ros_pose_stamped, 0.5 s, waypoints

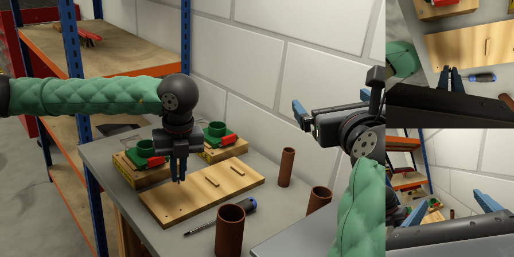R 874 -222 347, 68 73 -7, 73 -65 19, 110. L 741 43 103, 0 1 -100, 87 -50 0, 8. Base. Camera 306 -479 599, 59 65 -48, 74 -67 2
right_pose: {position: {x: 0.8738, y: -0.2220, z: 0.3471}, orientation: {x: -0.638, y: -0.358, z: -0.648, w: 0.212}}
right_gripper: {position: 0.1100}
left_pose: {position: {x: 0.7405, y: 0.0426, z: 0.1031}, orientation: {x: -0.865, y: -0.502, z: -0.002, w: 0.002}}
left_gripper: {position: 0.0079}
base: {forward: 0.0000, left: 0.0000, turn_left: 0.000}

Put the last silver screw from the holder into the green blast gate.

right_pose: {position: {x: 0.8738, y: -0.2214, z: 0.3469}, orientation: {x: -0.638, y: -0.359, z: -0.648, w: 0.211}}
left_pose: {position: {x: 0.7983, y: 0.1531, z: 0.1143}, orientation: {x: -0.726, y: -0.688, z: -0.001, w: 0.003}}
left_gripper: {position: 0.0052}
base: {forward: -0.0002, left: -0.0001, turn_left: 0.000}
